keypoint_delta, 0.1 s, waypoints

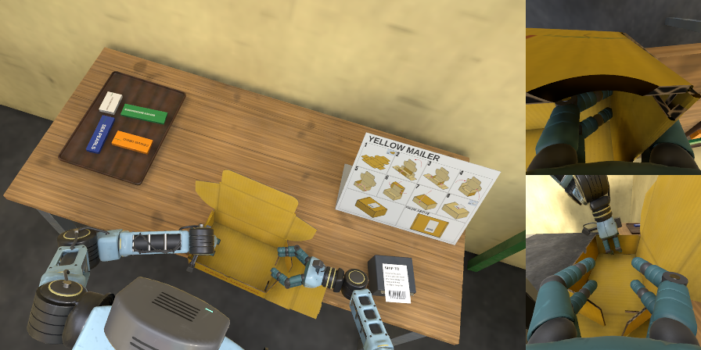R 171 1179 348, -94 18 31, 31 1 95, 48, tips 19 -32 131, 19 32 132, -19 33 132, -19 -32 132. L -58 1266 434, -3 95 32, -93 -14 33, 3, tips 18 13 129, 19 -6 126, -19 -7 125, -19 13 129. Base. Camera 2085, 9 88 47, 99 -10 0

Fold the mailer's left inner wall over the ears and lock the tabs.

R500487501505502511497501488t500506500i500494499m500494499r500506499 L496507491512494518504492521t500491496i500506498m500508498r500483492 B500500500
